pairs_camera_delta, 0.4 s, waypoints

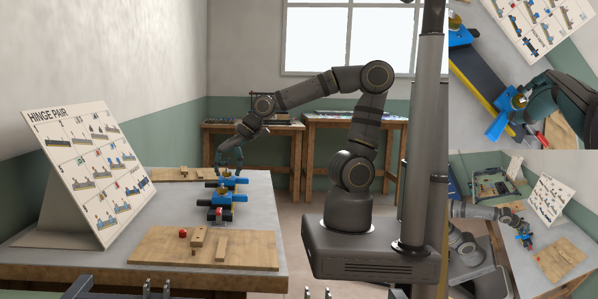R 10 67 1200, -1 99 16, -100 0 -6, 27, tips 13 12 104, 12 66 106, 6 37 62. Base. Camera 327, 2 -99 -17

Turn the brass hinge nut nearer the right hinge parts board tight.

position x=+0 y=+2 z=+2 rotation rx=+0.9 ry=-50.2 rz=-8.3 grip=-1 thumb thumb_x=+0 thumb_y=+1 thumb_z=+0 index index_x=+0 index_y=-1 index_z=+0 middle middle_x=+0 middle_y=+0 middle_z=+0 | base forward=+0 left=+0 turn_left=+0.0
